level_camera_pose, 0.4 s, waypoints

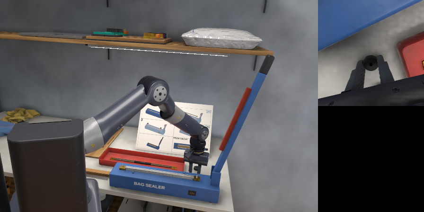R 200 667 981, 0 100 -1, -95 0 32, 26. Base. Camera 685, 1 32 95, 100 -5 0
R550667495500600499405500532026 B500500500

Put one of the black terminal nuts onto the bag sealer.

R550651492500600499400500498000
